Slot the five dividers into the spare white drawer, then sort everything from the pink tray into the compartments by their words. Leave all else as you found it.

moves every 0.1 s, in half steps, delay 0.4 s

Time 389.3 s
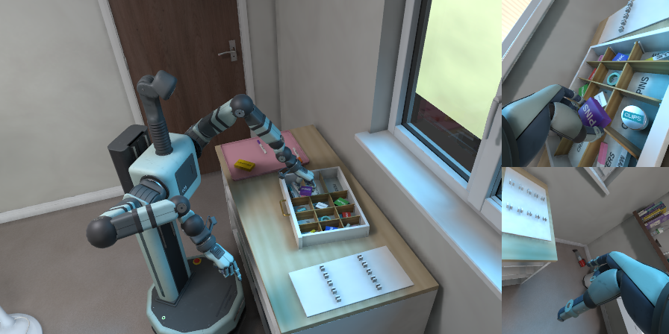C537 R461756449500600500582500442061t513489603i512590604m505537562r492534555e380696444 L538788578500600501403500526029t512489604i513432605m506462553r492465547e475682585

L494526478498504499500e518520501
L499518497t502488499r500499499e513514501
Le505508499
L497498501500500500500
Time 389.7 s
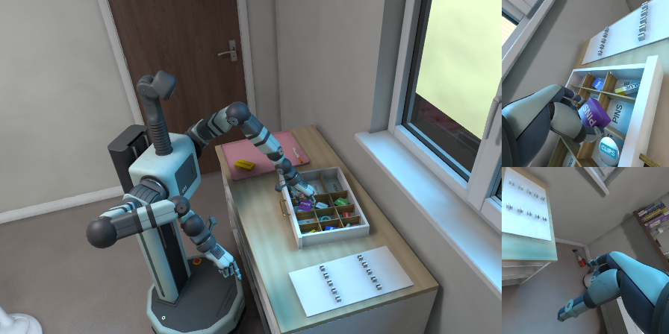C537 R461756449500600500582500442061t513489603i512590604m505537562r492534555e380696444 L535790556500600500407500536029t512489604i513432605m506462553r492465547e474686577

L496498502
hold
hold
hold
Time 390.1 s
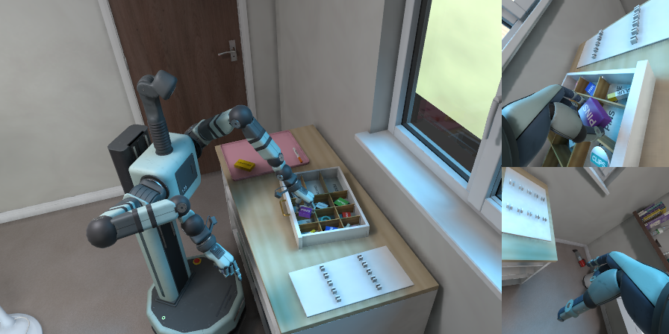C537 R462756450500600500582500442061t513489603i512590604m505537562r492534555e380696444 L535794555500600500407500537029t513489605i513432605m506462553r492464546e475687577

hold
hold
L500498504
hold
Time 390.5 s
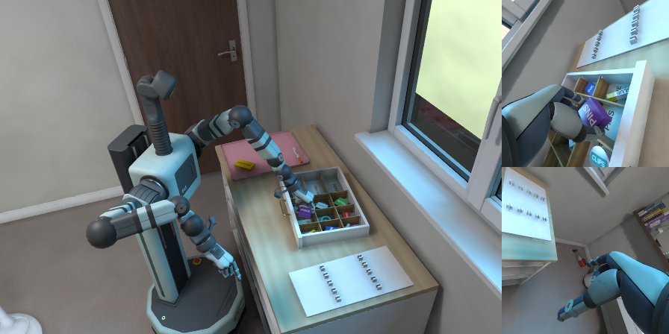C537 R461756449500600500582500442061t513489603i512590604m505537562r492534555e380696444 L535794555500600500407500537029t513489605i513432605m506462553r492464546e475687577

hold
hold
L500510504502500501500
L500522504t500488498
L500532504
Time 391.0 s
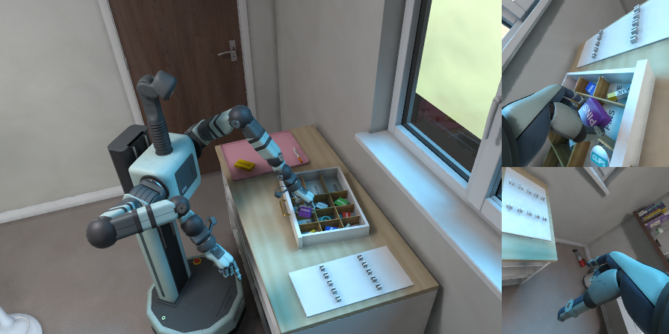C537 R461756449500600500582500442061t513489603i512590604m505537562r492534555e380696444 L535794556500600500407500537029t513489605i513432605m506462553r492464546e475687577

L498538503
L498540503
L499538502
L499534502
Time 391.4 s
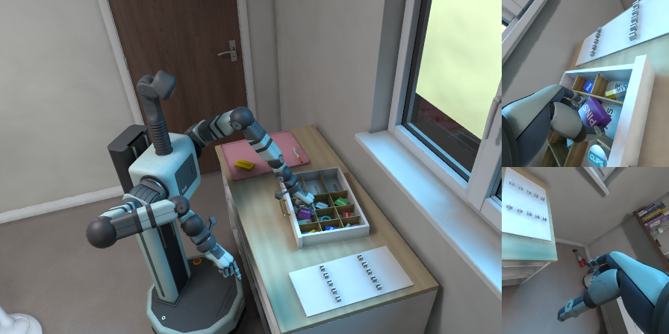C537 R461756449500600500582500442061t513489603i512590604m505537562r492534555e380696444 L535798556499600501407499537029t513489604i513432605m506462553r492464546e477690577

L498528503
L498522503
L501518503t500491499i501509499
L499510502t500497500i500503500
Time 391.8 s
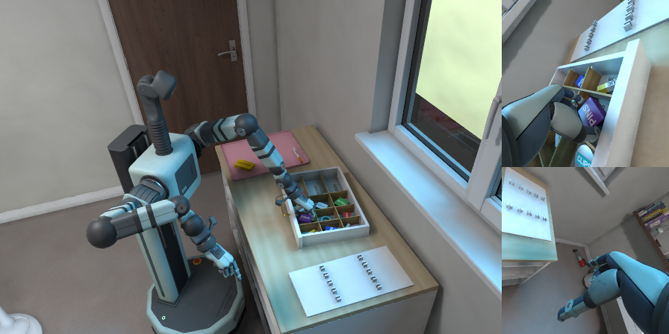C537 R461756449500600500582500442061t513489603i512590604m505537562r492534555e380696444 L535807556499600501407499537029t513489604i513432605m506462553r492464546e481697576

L499502502t500501500i500499500
hold
Lt500501500i500499500
Lt500501500
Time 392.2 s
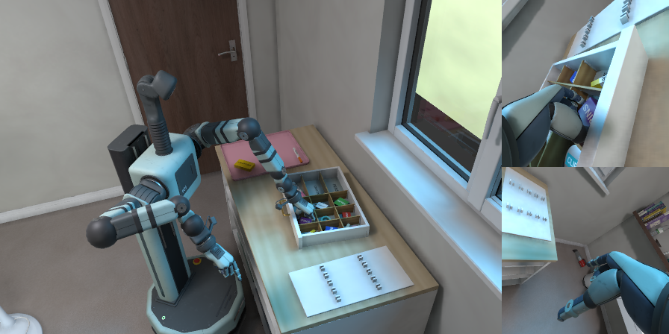C537 R461756449500600500582500442061t513489603i512590604m505537562r492534555e380696444 L536811556499600501407499537030t513490604i513432605m506462553r492464546e482700575

Lt500503500i500497500
Lt500503500i500497500
Lm500500501r500500501
Li500499500m500501505r500501504
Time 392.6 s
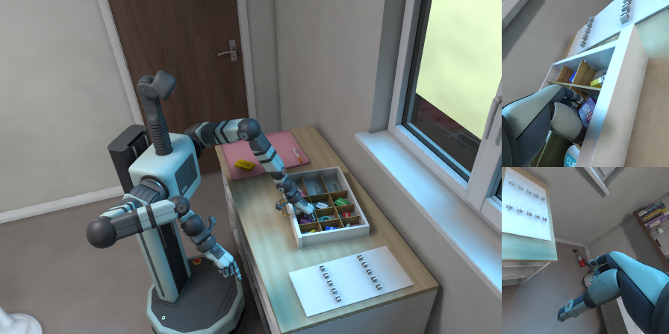C537 R461756449500600500582500442061t513489603i512590604m505537562r492534555e380696444 L535811556499600501407499537033t513491604i513430605m506462553r492464546e482700575

Lm500502506r500503505
Lm500501506r500502505
Lm500500504r500501504
Lm500499503r500500504
hold
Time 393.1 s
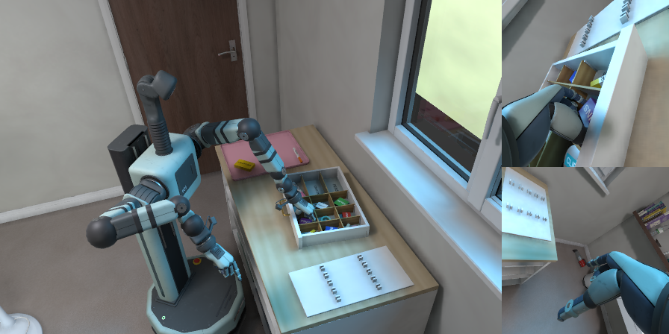C537 R461756449500600500582500442061t513489603i512590604m505537562r492534555e380696444 L535811556499600501407499537036t513494604i513427605m506463555r492464548e482700575

Lm500500502
L499488502r500500501
L499472502
L499454502
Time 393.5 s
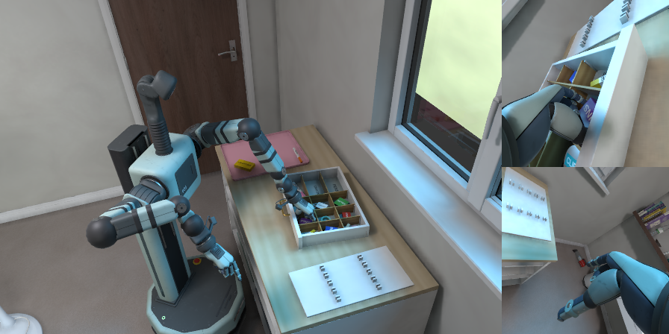C537 R461756449500600500582500442061t513489603i512590604m505537562r492534555e380696444 L535811556499600501407499537037t513495604i513427605m506463561r492466554e482700575

L499440502
L498430503
L498428503
L499442502
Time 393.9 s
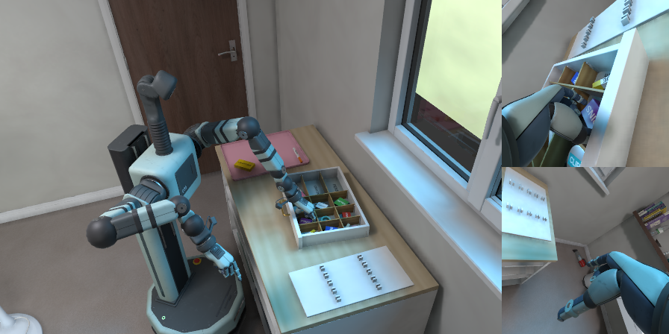C537 R461756449500600500582500442061t513489603i512590604m505537562r492534555e380696444 L536807556499600501407499537037t513495604i513427605m506464562r492466555e480696576

L499462502
L499480502
hold
hold
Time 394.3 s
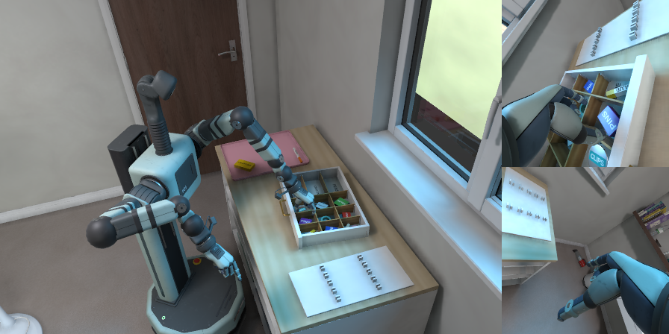C537 R461756449500600500582500442061t513489603i512590604m505537562r492534555e380696444 L535792556499600501407499537037t513495604i513427605m506464562r492466555e474685578

hold
Li500499500
Lt500504501i500495501
Lt500509500i500489500
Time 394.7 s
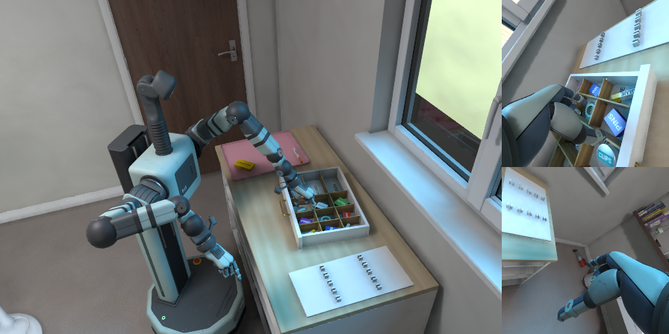C537 R461756449500600500582500442061t513489603i512590604m505537562r492534555e380696444 L535789556499600501407499537037t513495604i513427605m506464562r492466555e473684579

Lt500514500i500487499
Lt500512498i500489498
hold
Lt500503499
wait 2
L504498516501498498500t500492501i500503501
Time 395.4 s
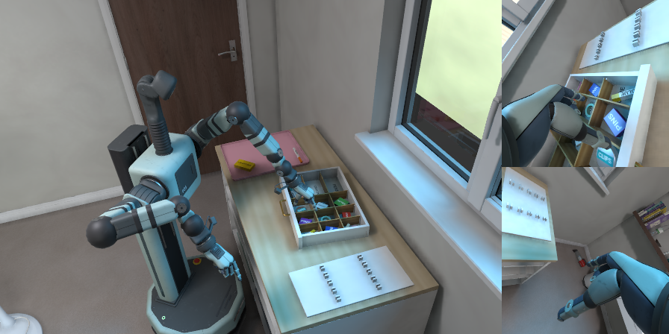C537 R461756449500600500582500442061t513489603i512590604m505537562r492534555e380696444 L535789556499600501407499537058t513508604i513412604m506464562r492466555e473684579

L509498536501494498500t500488497i500507502
L515498560500492500500t500485491i500510498
L521500582500490500500t500488487i500511493
L524500596498488499500t500490489i500510489
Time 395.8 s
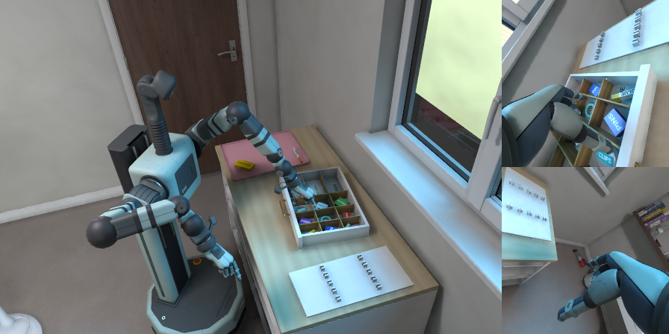C537 R461756449500600500582500442061t513489603i512590604m505537562r492534555e380696444 L536789557500600501407499536059t513509604i513411604m506464562r492466555e474684579

L526498601498488499500t500490494i500509488
L526498604500486500500t501489497i501509492
L526498601500486500500t501490499i501510496
L525500603500486500500t501491499i501510499
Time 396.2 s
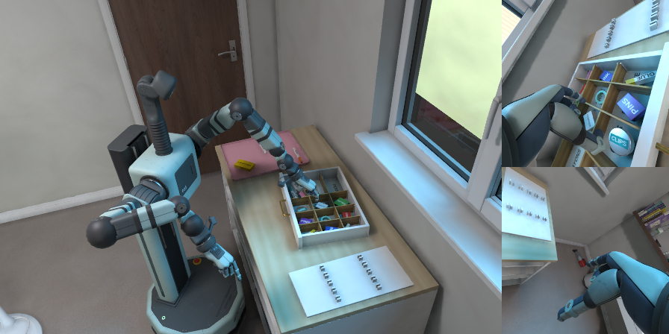C537 R461756450500600500582500442061t513489603i512590604m505537562r492534555e380696444 L540789573500600501404499529035t513492593i513426599m506464562r492466555e477683588

L523498602500488500500t501494500i501510500
L517498604500488500500t500503500i500501500
L515498604500486500500t499508500i500501500
L507498605500486500500t499504500i500502500
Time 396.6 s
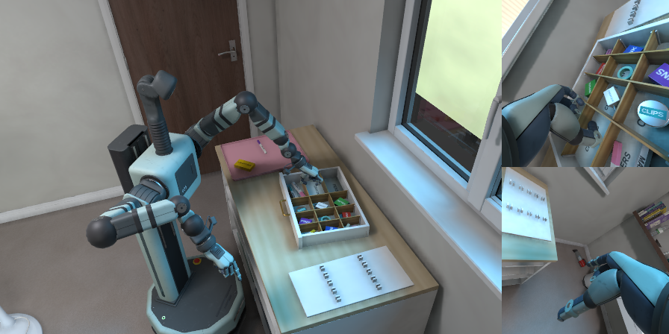C537 R461756450500600500582500442061t513489603i512590604m505537562r492534555e380696444 L546789596500600501402499519017t514480590i514438591m506464562r492466555e481683601

L503498604501486498500t500498500
L499498604501486498500t500497500
L493498605500484500500t501495500
L487498604500484500500t501496500i500501500
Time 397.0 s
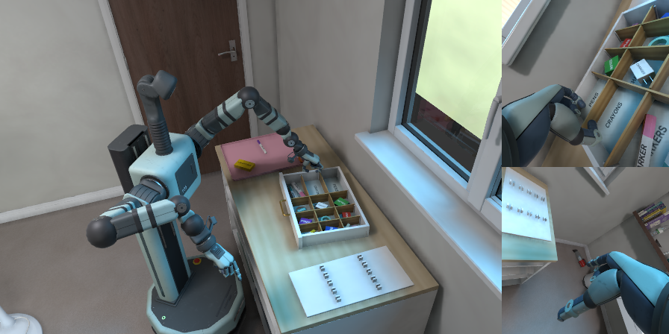C537 R461756450500600500582500442061t513489603i512590604m505537562r492534555e380696444 L549789619499600501400499509019t513484590i514441591m506464562r492466555e483685614

L485498603500486500500t500498499i500502499
L479498602500486500500t500501500i500501500
L474498601501486498500t500499500
L473498603501486498500t500498500i500502500
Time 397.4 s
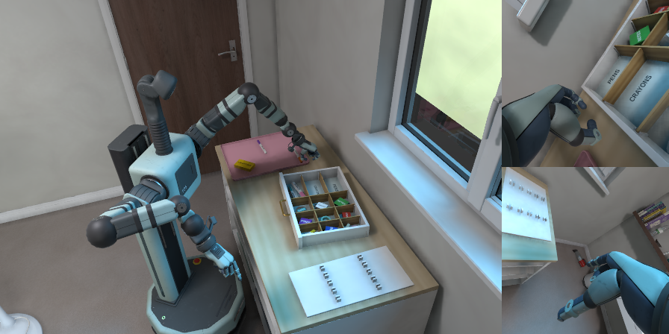C537 R461756450500600500582500442061t513489603i512590604m505537562r492534555e380696444 L548789642499600501400499497012t514479591i514444591m506464562r492466555e482687626

L474498601500486500500t500499500i500500501
L474502598500486500500t500499500i500499500
L475508592500486500500
L481532568500490500500
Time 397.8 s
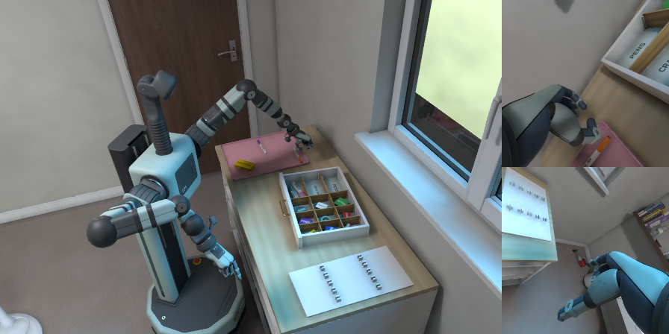C537 R461756450500600500582500442061t513489603i512590604m505537562r492534555e380696444 L543788665500600501401500487011t514478590i515445591m506464562r492466555e479689638

L487554537501494498500
L495552516
L498536503
L498518499500500500500
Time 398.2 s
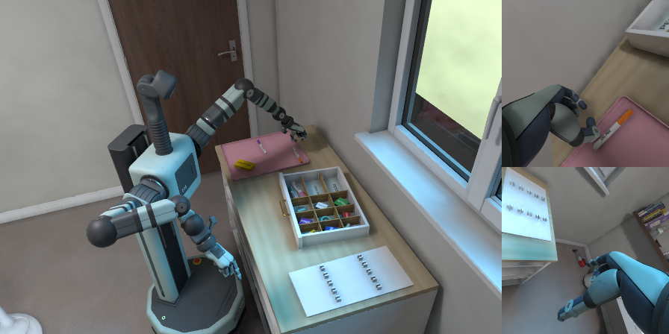C537 R461756450500600500582500442061t513489603i512590604m505537562r492534555e380696444 L538792684499600500403499477010t514477590i515444591m506464562r492466555e477695648

hold
hold
hold
hold
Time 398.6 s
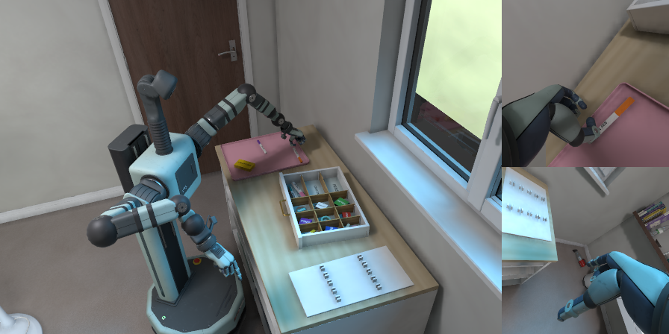C537 R462756450500600500582500442061t513489603i512590604m505537562r492534555e380696444 L538801686500600500403500476010t514477590i515444591m506464562r492466555e479701651

hold
L497498498
hold
L498496496
hold
L498498499
hold
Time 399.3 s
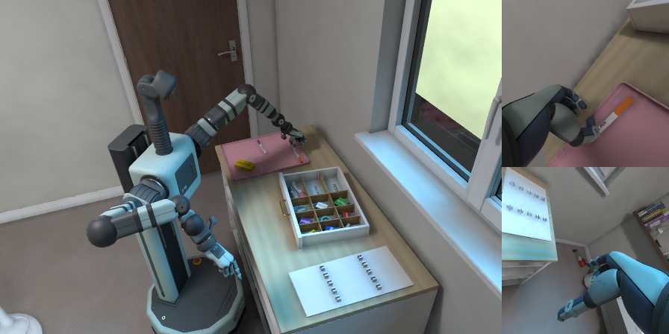C537 R462756450500600500582500442061t513489603i512590604m505537562r492534555e380696444 L538801686500600500403500476010t514477590i515444591m506464562r492466555e479701651

L497502501
L497512501
L497524501
L497540501
L497550501
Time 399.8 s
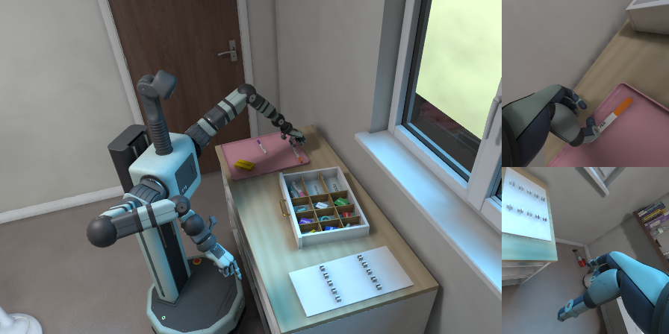C537 R462756450500600500582500442061t513489603i512590604m505537562r492534555e380696444 L538801685500600500403500476010t514477590i515444591m506464562r492466555e479701651

L497550501
L497542501
L496532500
L497522498t500499500i500501500
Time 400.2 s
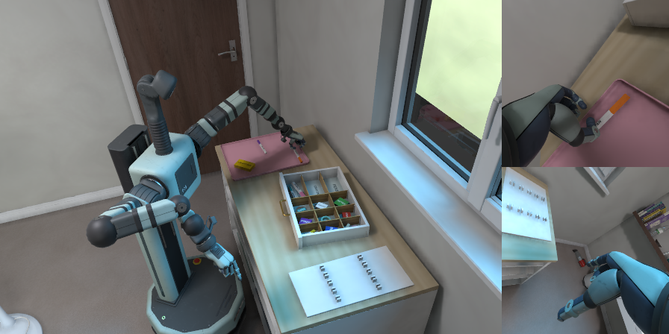C537 R461756450500600500582500442061t513489603i512590604m505537562r492534555e380696444 L538808685499600500403500476010t514477590i515444591m506464562r492466555e480708653

L498512499t500495500i500505500
L498506499
Li500504500
Li500504501
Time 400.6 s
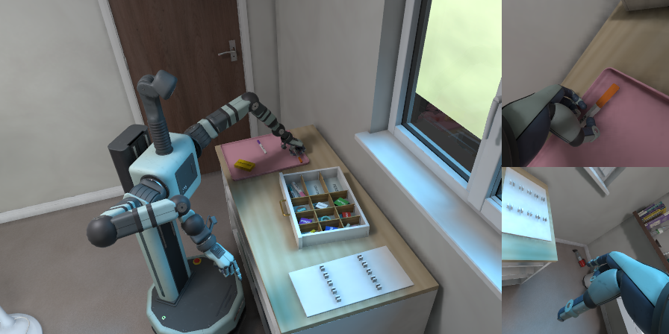C537 R462756450500600500582500442061t513489603i512590604m505537562r492534555e380696444 L537817686499600500403500476010t514477590i515444591m506464562r492466555e481714654

Lt500502500i500501500
Lt500500499i500502499m500500498r500500498
Lm500500497
Lt501497498i501503499r500500497
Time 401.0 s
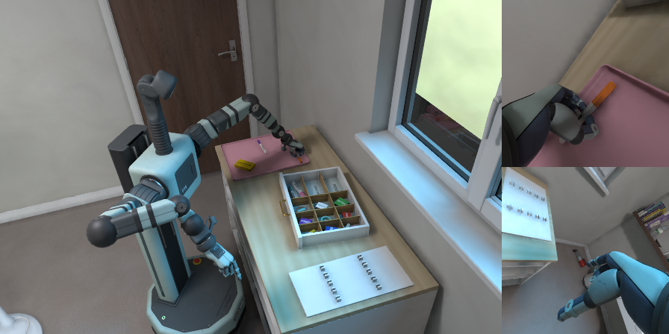C537 R461756450500600500582500442061t513489603i512590604m505537562r492534555e380696444 L537818686500600501403500476004t514473591i515449591m506464562r492466555e481715654

Lt501497499m500500497
Li500502500m500500497r500500498
L498496499i500502500r500500498
L498484499m500500498
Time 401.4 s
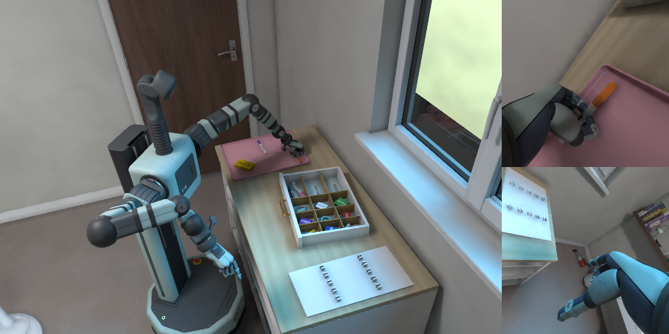C537 R462756450500600500582500442061t513489603i512590604m505537562r492534555e380696444 L537818686500600500403500476004t514474590i515450591m506464560r492466554e481715654

L500468500t500497499i500503499r500499498
L500444500m500499499
L499422497
L500406493500502500500
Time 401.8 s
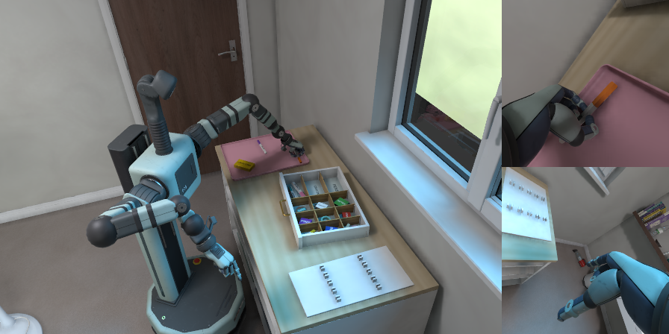C537 R462756450500600500582500442061t513489603i512590604m505537562r492534555e380696444 L537818686500600500403500476004t515473590i515450591m506464557r492466551e481714654

L505402484500504500500
L519418460499508497500
L533442433499512497500
L540468417499516497500
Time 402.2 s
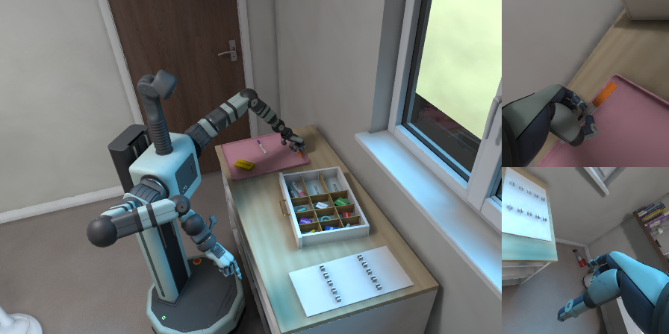C537 R462756450500600500582500442061t513489603i512590604m505537562r492534555e380696444 L538805685500600500403500476004t514473590i515451591m506463556r492465550e479701651

L545490408500518496500
L545500408499518495500
L545500408499518495500
L545498408500518493500
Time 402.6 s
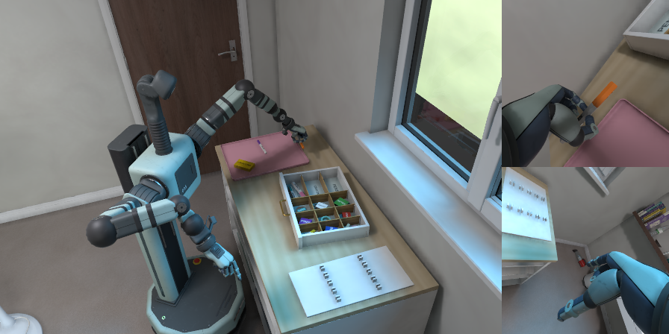C537 R461756450500600500582500442061t513489603i512590604m505537562r492534555e380695444 L543789675502600500401502484004t514473590i515451591m506463556r492465550e479692642

L545498408500518493500
L544498407500518496500
L544500407500518496500
L545498408499516495500
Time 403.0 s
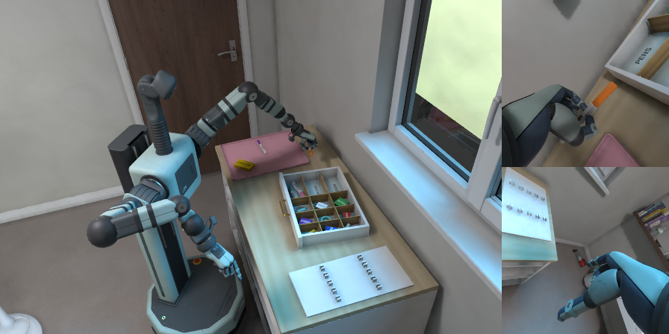C537 R462756450500600500582500442061t513489603i512590604m505537562r492534555e380696444 L554789654505600499400505497004t514473590i515451591m506463556r492465550e483692634

L545500408499516495500
L543504412500518493500
L539510419500516493500
L528530442499512497500
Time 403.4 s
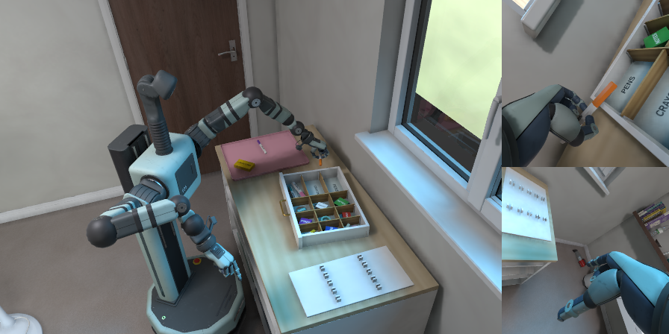C537 R462756450500600500582500442061t513489603i512590604m505537562r492534555e380696444 L565789634509600499401509511004t514473590i515451591m506463556r492465550e488695625

L514548469499506497500
L504548489499502497500
L501536498
L497518501
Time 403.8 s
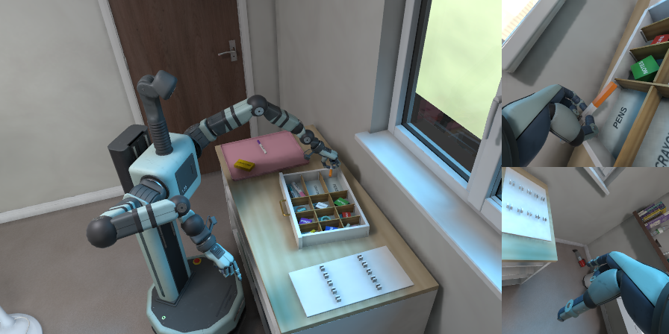C537 R461756450500600500582500442061t513489603i512590604m505537562r492534555e380696444 L574791615513599497404513523004t514473590i515451591m506463556r492465550e492703617

hold
hold
hold
hold
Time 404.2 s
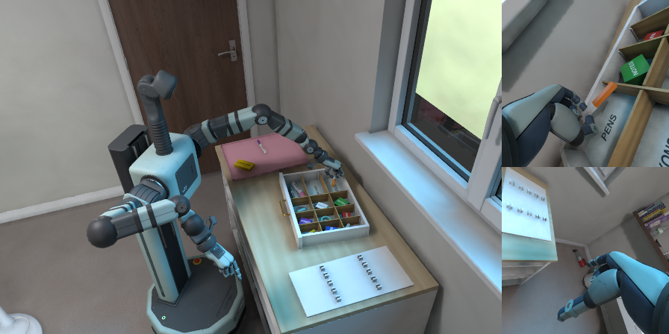C537 R462756450500600500582500442061t513489603i512590604m505537562r492534555e380696444 L576800612513599497404514525004t514473590i515451591m506463556r492465550e494710616

hold
L499498502
L498498503
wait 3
L497502498501502505500
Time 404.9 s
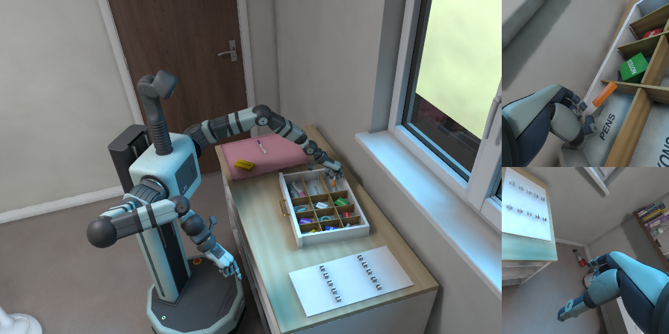C537 R461756450500600500582500442061t513489603i512590604m505537562r492534555e380696444 L576800612514599497404514525004t514473590i515451591m506463556r492465550e494710617

L498508496504502509500
L498522496
L497534498501500503500
L497540501t501497500i501504498
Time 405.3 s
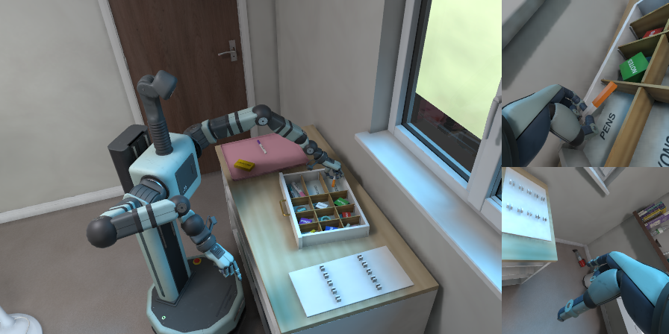C537 R461756450500600500582500442061t513489603i512590604m505537562r492534555e380696444 L576801612512599497404512525004t514473590i515451591m506463556r492465550e495710616

L497540501
L497536501
L497530501
L499524502
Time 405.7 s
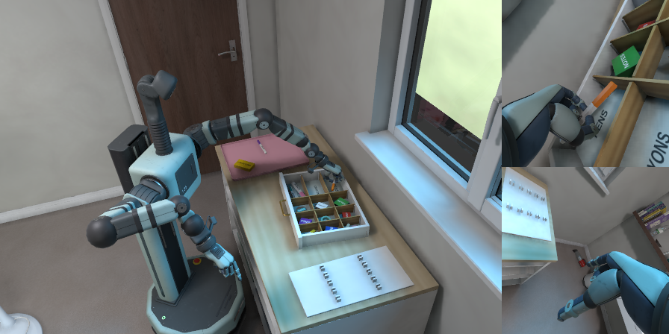C537 R461756450500600500582500442061t513489603i512590604m505537562r492534555e380696444 L576808612509600498404509526004t514473590i515451591m506463556r492465550e496716616

L497518501t500497499i500502500
L497510501t500499500i500501500
Lt500501500i500499500
hold
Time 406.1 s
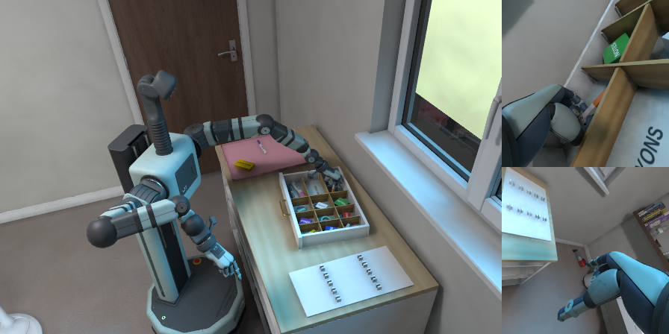C537 R461756450500600500582500442061t513489603i512590604m505537562r492534555e380696444 L576815612509600498404509526004t515474591i516452590m506463556r492465550e497722616

L497500501t500501500i500499500
Lt500501500i500499500
Lt500503500i500497500
Lt500504500
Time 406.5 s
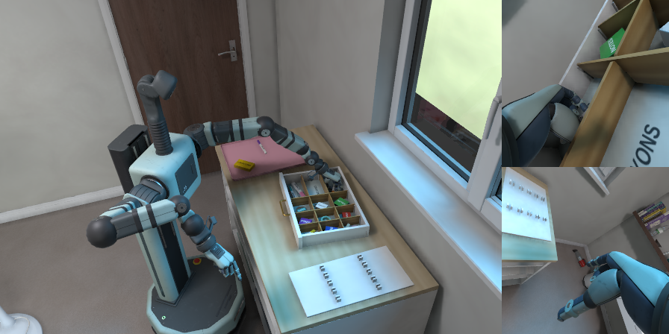C537 R461756450500600500582500442061t513489603i512590604m505537562r492534555e380696444 L575816612509600498404509526005t515475591i516451591m506463556r492465550e497723616

hold
Lt500503500
hold
L499490502
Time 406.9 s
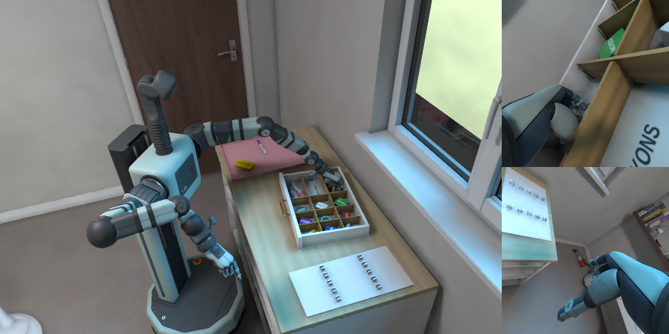C537 R461756450500600500582500442061t513489603i512590604m505537562r492534555e380696444 L575816612509600498404509526008t515476591i516448591m506463556r492465550e497724616

L499478502
L498456499t500498500i499499500m500500502r500501502
L498438499t500497500m500501504r500501504
L498418499i499498501m500500505r500501504
L496406502t500499500i500498501m500500504r500500504
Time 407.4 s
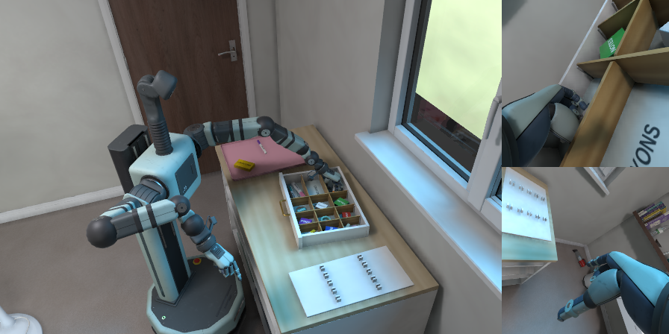C537 R462756450500600500582500442061t513489603i512590604m505537562r492534555e380696444 L576815612509600498404509526011t515479591i516448591m506463556r492465550e497722616

L486412520500496500500t499503500i499495501
L467434548501492503500t499505500i499494500m500500502
L452462569501490503500
L445486581499488502500
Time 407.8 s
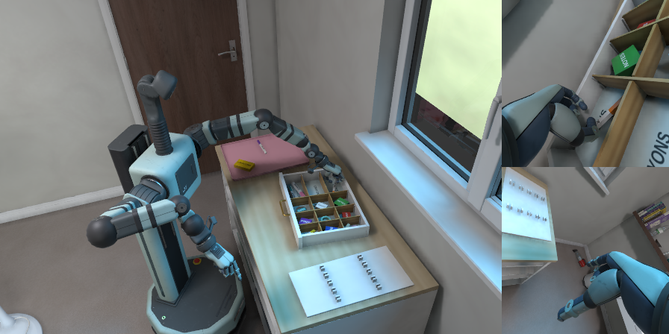C537 R461756450500600500582500442061t513489603i512590604m505537562r492534555e380696444 L575801612509600498404509526009t515476591i515446591m506463560r492466553e494708616

L442498586499488502500
L442500586501488503500
L443498585501486503500
L441496583501486503500
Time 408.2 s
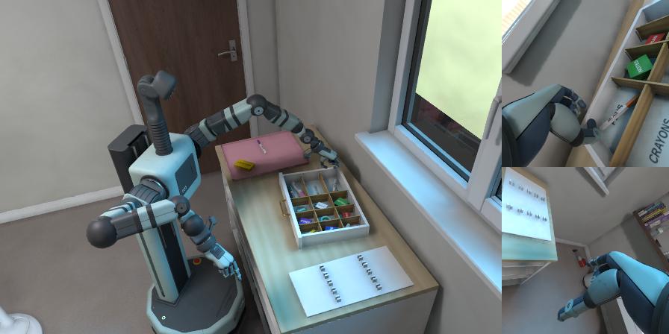C537 R461756450500600500582500442061t513489603i512590604m505537562r492534555e380696444 L568788623508600499402508520016t514481591i514440592m506463562r492466555e488695622

L438498584501488503500
L439498582501488503500
L437498581499488502500
L436498580500488500500
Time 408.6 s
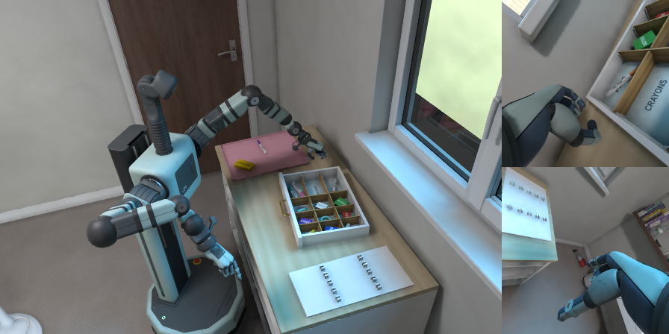C537 R462756450500600500582500442061t513489603i512590604m505537562r492534555e380696444 L555789642506600500401506510017t514481591i514440592m506463562r492466555e483690631

L434498579502486501500
L432498578501486503500
L432498578501488503500
L432498576499488502500
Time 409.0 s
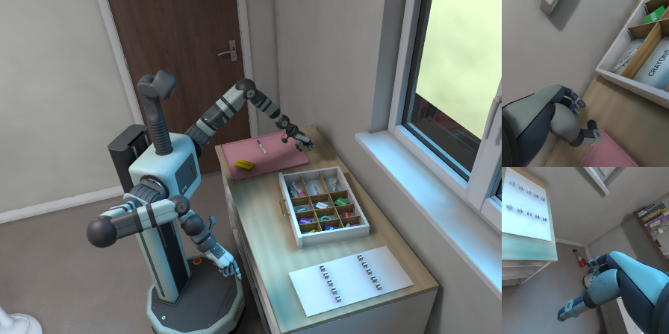C537 R461756450500600500582500442061t513489603i512590604m505537562r492534555e380696444 L541788660505600500400505500017t514481591i514440592m506463562r492466555e477688641

L430498575499486502500
L428498574501486503500
L426498573501488503500
L425498572499488502500e488514523
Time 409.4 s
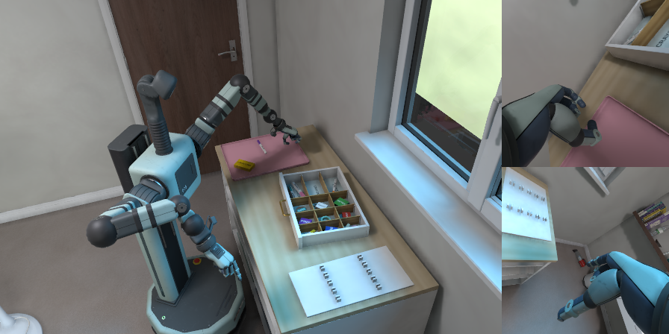C537 R461756450500600500582500442061t513489603i512590604m505537562r492534555e380696444 L526788677503600501401503490017t514481591i514440592m506463562r492466555e471687649

L425498572499488502500e494518522
L427498571501488503500e489520526
L427500571500488500500e493528528
L426504570500488500500
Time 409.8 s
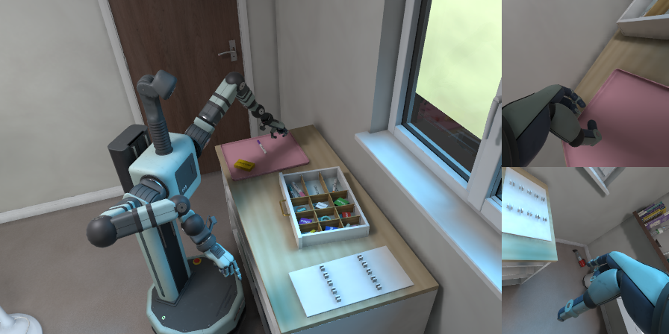C537 R461756450500600500582500442061t513489603i512590604m505537562r492534555e380696444 L510788694502600500402502480017t514481591i514440592m506463562r492466555e466688655

L440522557499490502500
L462546536499492502500
L481552517
L492542505
